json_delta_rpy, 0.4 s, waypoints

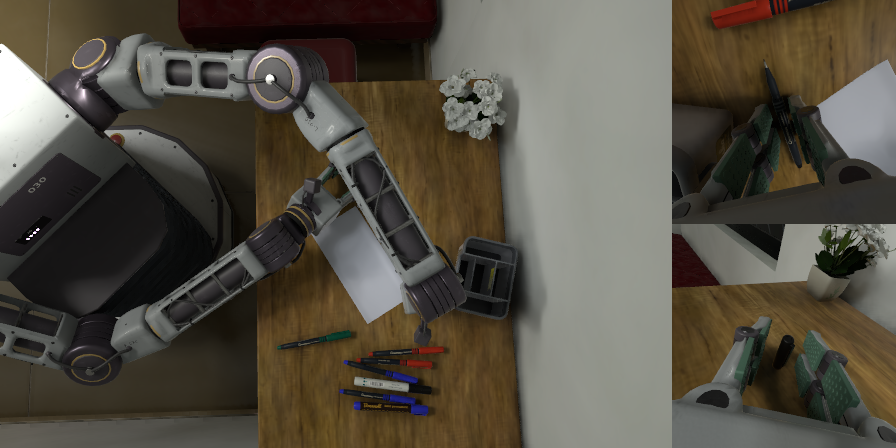R 459 454 33, 0 93 -37, 100 0 0, 40. L 720 364 21, 3 4 -100, -60 -80 -5, 23. Camera 622 215 1150, -10 12 -99, 73 68 1

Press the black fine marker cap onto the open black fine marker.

{"right": {"position": {"x": 0.2, "y": 5.7, "z": -0.1}, "rotation": {"roll": 0.1, "pitch": 0.0, "yaw": -0.2}}, "left": {"position": {"x": -0.1, "y": -0.3, "z": -4.0}, "rotation": {"roll": 0.0, "pitch": -0.1, "yaw": 0.0}}}
